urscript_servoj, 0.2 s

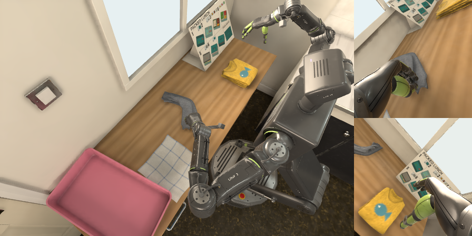R joints 109 84 -70 118 -83 89 -160, 379 -350 267, 0 -1 -100, 96 27 0, 96, tips 15 -12 123, 21 106 124, 4 106 125, -13 107 122, -28 104 102. L joints 96 72 -111 133 57 -37 35, 396 172 34, 10 -10 -99, -74 66 -14, 5, tips 14 -38 123, 23 -58 127, 2 -58 126, -12 -56 122, -29 -59 110. Torso joints 296. Base. Camera 175 624 980, 30 -39 -87, -80 -60 -1
servoj([1.9028, 1.4711, -1.2173, 2.0514, -1.4402, 1.5490, -2.7842]) # right
rq_move(0) # right
set_thumb([0.015, -0.012, 0.123]) # right
set_index([0.021, 0.106, 0.124]) # right
set_middle([0.004, 0.106, 0.125]) # right
set_ring([-0.013, 0.107, 0.122]) # right
set_little([-0.028, 0.104, 0.102]) # right
servoj([1.6711, 1.2500, -1.9336, 2.3241, 0.9886, -0.6419, 0.6044]) # left
rq_move(242) # left
set_thumb([0.014, -0.038, 0.123]) # left
set_index([0.023, -0.058, 0.127]) # left
set_middle([0.002, -0.058, 0.126]) # left
set_ring([-0.012, -0.056, 0.122]) # left
set_little([-0.029, -0.059, 0.110]) # left
set_torso([0.296])
set_base([0.000, 0.000, 0.0000])

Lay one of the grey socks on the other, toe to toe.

servoj([1.6984, 1.2539, -1.9244, 2.3264, 1.0460, -0.6597, 0.5698]) # left
rq_move(140) # left
set_thumb([0.014, -0.016, 0.124]) # left
set_index([0.023, -0.075, 0.127]) # left
set_middle([0.003, -0.075, 0.126]) # left
set_ring([-0.012, -0.076, 0.122]) # left
set_little([-0.028, -0.075, 0.109]) # left
set_base([0.000, 0.000, -0.0001])
